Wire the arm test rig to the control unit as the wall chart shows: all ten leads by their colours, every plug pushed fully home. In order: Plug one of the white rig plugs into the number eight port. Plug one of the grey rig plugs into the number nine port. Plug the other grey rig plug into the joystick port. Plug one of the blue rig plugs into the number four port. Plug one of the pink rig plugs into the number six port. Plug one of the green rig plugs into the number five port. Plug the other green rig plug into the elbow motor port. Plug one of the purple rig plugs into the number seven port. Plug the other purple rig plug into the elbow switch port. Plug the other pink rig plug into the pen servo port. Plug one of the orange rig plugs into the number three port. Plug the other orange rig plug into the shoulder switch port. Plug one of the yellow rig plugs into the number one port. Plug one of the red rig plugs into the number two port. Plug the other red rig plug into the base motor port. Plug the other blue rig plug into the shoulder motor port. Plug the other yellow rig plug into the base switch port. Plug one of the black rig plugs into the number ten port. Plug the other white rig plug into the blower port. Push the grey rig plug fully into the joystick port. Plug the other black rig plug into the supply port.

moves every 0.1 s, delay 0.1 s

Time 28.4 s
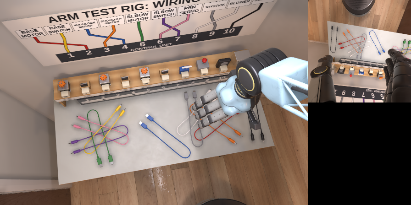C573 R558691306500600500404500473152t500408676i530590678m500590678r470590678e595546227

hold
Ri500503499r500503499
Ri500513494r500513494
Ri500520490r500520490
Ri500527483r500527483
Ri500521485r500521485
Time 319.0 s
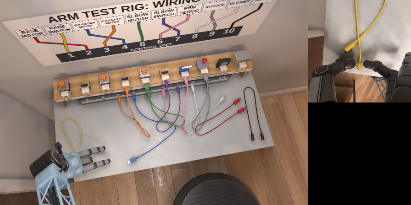C573 R420784264510599504591490540019t500477658i530624657m500520660r470625657e478653189

R500502499t500500499i500500499m500499500r500499500
Rt500500499m500498499
Rt500504498i500498502m500494497r500498502
Rt500502501i500503497m500498501r500504497
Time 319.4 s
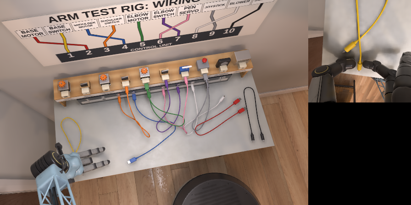C573 R419785264510599504591490540015t500478657i530621661m500517659r470620661e478654189

R501500501t500504501m500497502
Rt500504501m500498502
Rm500496501
Rt500502498i500504497m500495497r500502498
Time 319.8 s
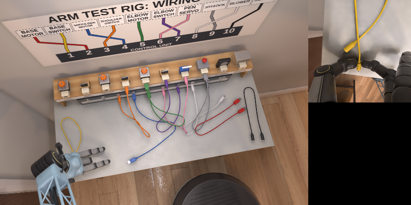C573 R419785264510599504591490540008t500482658i530620661m500514660r470622659e478654189

Rt500507495i500501499m500487491r500498501
Rt500512492i500496503m500480486r500494505
Ri500492506r500493506
Rt500513493i500492506m500480488r500494504
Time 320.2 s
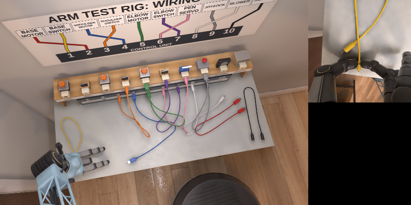C573 R419785264510599504591490540005t500483657i530619662m500512658r470616665e478654189

R500499500i500492506r500495503
R500496500i500492505r500495503
R500492500i500492505r500492505
R500486500i500492505r500492505
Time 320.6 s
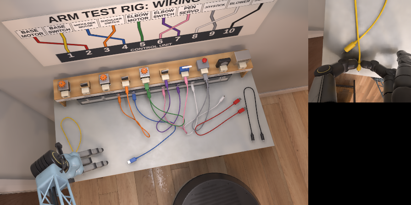C573 R419784264510599504591490540005t500484657i530608669m500512659r470609669e478654189

R500482500i500492505r500493504e501489494
R501487500
R501496500
R500500500i500499500r500497501
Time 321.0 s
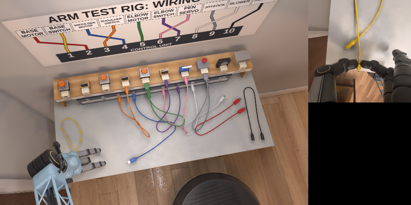C573 R420779264510599504591490540005t500484657i530600675m500512659r470601674e478650187

hold
Ri500499500r500497501
Ri500497501r500496501
hold
R500500499i500497501r500498501
hold
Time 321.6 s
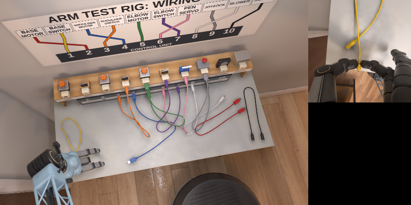C573 R419779264510599504591490540005t500484657i530596676m500512659r470595676e478650188

hold
hold
R501484500501498500500
R501468501501495500500
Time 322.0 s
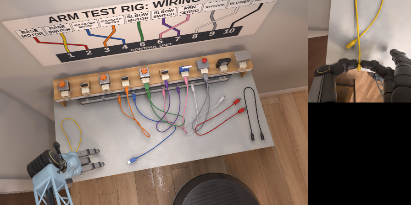C573 R420778264510599504591489540005t500484657i530595676m500512659r470594676e478650187

R503461503500487500500e502472492
R506466506499477499500
R506480509500469499500
R507492510500464500500e502481502
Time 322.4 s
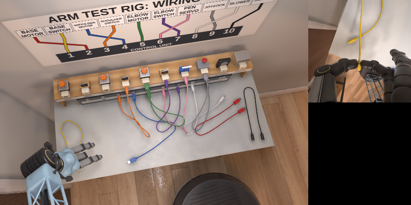C573 R421763266508599507577489562005t500484657i530595676m500512659r470594676e479638184

R508499510500463499500e501486505
R508499510500464499500e501484508
R508498511499464500500e502481511
R507496512500464500500
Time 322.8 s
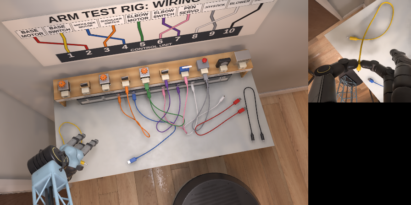C573 R424763271504599510533489594005t500484657i530595676m500512659r470594676e479631187

R507494515500464500500
R507491517500464499500e505467534
R506488520500464499500
R505486522499463500500
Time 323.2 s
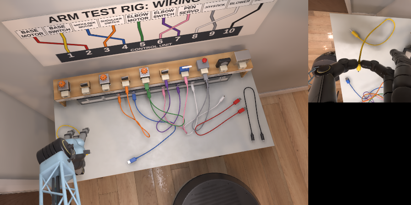C573 R427760277498599511478489597005t500484657i530595676m500512659r470594676e481619197

R506486521499463500500
R506486523500463500500
R505491525501463499500e509485534
R503498527502463497500
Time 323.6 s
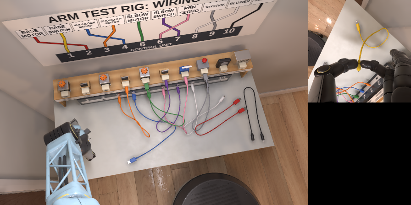C573 R429754287493599509429488569005t500484657i530595676m500512659r470594676e485607214

R501509529505464496500
R500518533508465497500
R500526535509467498500
R499530535508470499500
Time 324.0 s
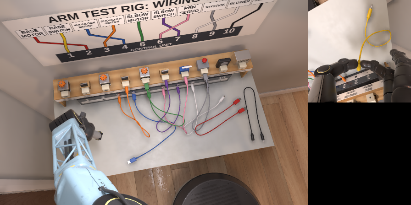C573 R429759301492599514403489521005t500484657i530595676m500512659r470594676e487608227

R499531534506475500500e502525535
R499530532503480501500
R499526528501486501500
R499522526501490501500
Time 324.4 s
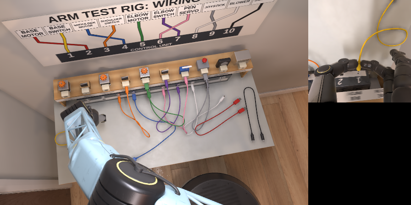C573 R429772316488598517402490485005t500484657i530595676m500512659r470594676e488619243

R498517522500494501500
R499512518500497501500
R499506511
hold
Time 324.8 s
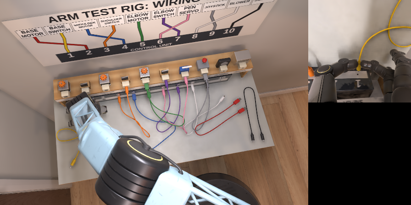C573 R428779325486598516403490477005t500484657i530595676m500512659r470594676e491628253

hold
hold
hold
R500499501
R500499503
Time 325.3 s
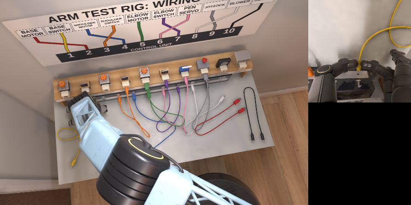C573 R428779325485598517403490477005t500484657i530595676m500512659r470594676e491628254

R500499504500499500500
R500499504
R500498504
R500498504
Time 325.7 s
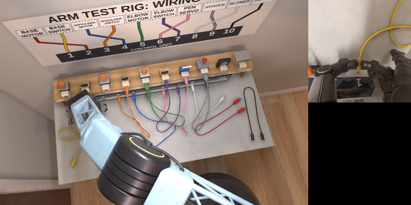C573 R428779326485598516404490476005t500484657i530595676m500512659r470594676e491629255

R499499504
R499501503
R500503503
R500503504
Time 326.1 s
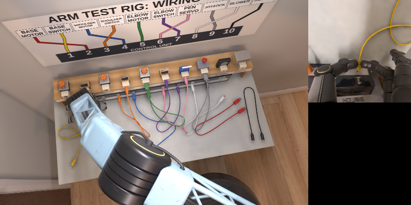C573 R427779328485598516404490476005t500484657i530595676m500512659r470594676e492630256

R499501504
R499499504
R500499503
R499499503
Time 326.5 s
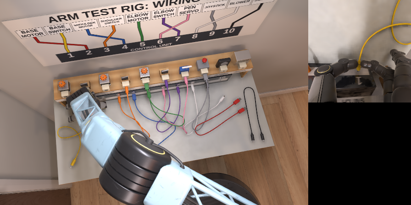C573 R427780329485598516403490476005t500484657i530595676m500512659r470594676e492631257

hold
R499499503501499500500
R499499503502497501500
R498499504502497501500
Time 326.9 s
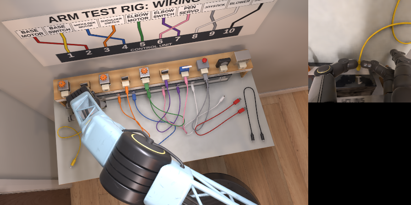C573 R427780330485598517404490475005t500484657i530595676m500512659r470594676e492632257

R499499503502498501500
R499499502
hold
hold
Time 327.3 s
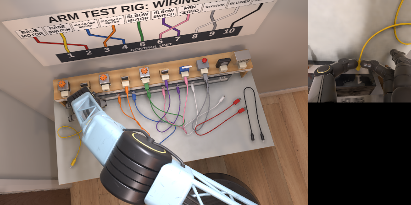C573 R426780331484597518404489472005t500484657i530595676m500512659r470594676e492631257

R499499501t500508496m500486493
R500499500t500502499m500496499
R500501497498499499500t500499500m500501500
R501503493496499499500
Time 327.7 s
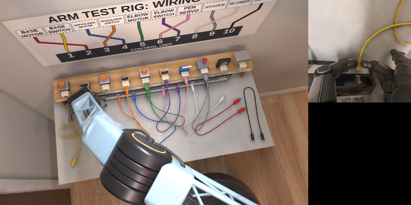C573 R426780331484597518405489472006t500483658i530595676m500512660r470594676e492631257

R502505491495500499500t500499499
R501505492495500498500t500499500m500501500
Rt500497500i500507497m500504500r500507497
R500501499498500500500t500498500i500518490r500517491
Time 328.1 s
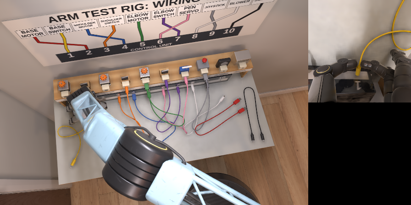C573 R427782327486598512404490472008t500482657i530595676m500513659r470595676e493633259

Ri500520489m500503501r500520488
Rt500502501i500522484m500499501r500523484
R501500501t500506501m500496501
Rm500495500e498501495
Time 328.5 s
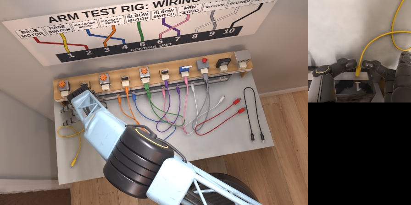C573 R427782327486598511404489472011t500481658i530619662m500516660r470620661e493633260

Rt500505500m500495500
Rt500504500m500495500
Rt500504500m500495500
Rt500500499m500499499
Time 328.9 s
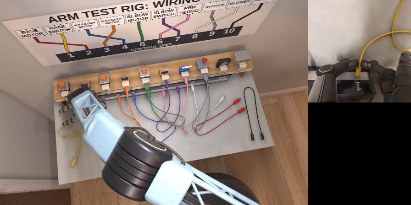C573 R427782328486598511404489473001t500486659i530619662m500511661r470623658e493633259

R500499500t500502498i500505496m500495497r500500499
Rt500504497i500501499m500492496r500497503
Rt500505497i500496503m500491496r500492506
Ri500492506r500492506
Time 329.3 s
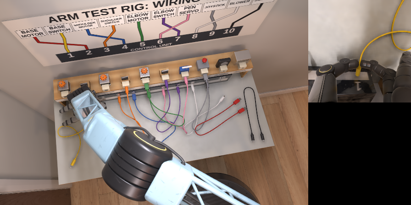C573 R427782328486598510404489473000t500486658i530619662m500510660r470620661e492633259

R500498501i500494505m500492496r500492506
R499496503i500497502r500492505
R498495505t500505497i500499501r500492505
R498497507r500492505
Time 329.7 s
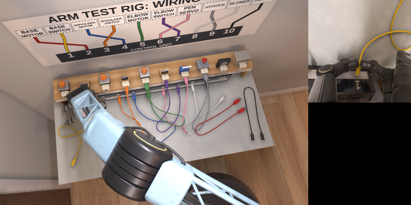C573 R427781328486598510404489472000t500486658i530609669m500510660r470609669e493633259

R498498509i500497502r500492505
R498498511i500498501r500493504
R498497513r500496502
R498497515i500498501r500498501
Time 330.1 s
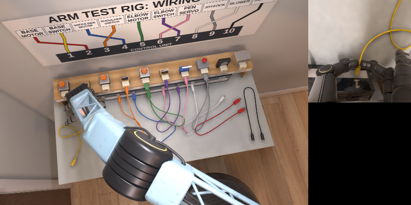C573 R426781328486599510404490472000t500486658i530607671m500510660r470600674e493634259

Ri500496502r500498501
hold
Ri500496502
R498497510500500500500i500496502r500499500
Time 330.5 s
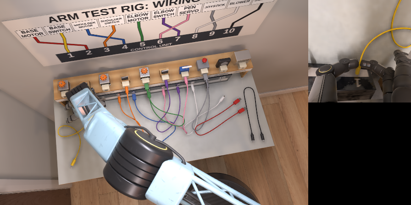C573 R426781330486598511404490473000t500486658i530603673m500510660r470598675e493635260

hold
Ri500496502r500498500
R498497509
R499497504t500502499i500505497m500496497r500506497
R500497500t500496500i500516490m500504499r500520489
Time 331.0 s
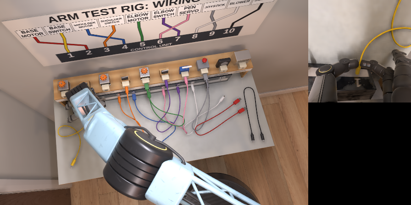C573 R426781330486598511404490473000t500486658i530598675m500510660r470596676e493635260

R501498499t500492501i500522486m500510500r500521487
R500496497t500500499i500520485m500502500r500518488
R502488492500499500500t500499500m500502500r500512490
R505478487500498500500t500497500m500504500
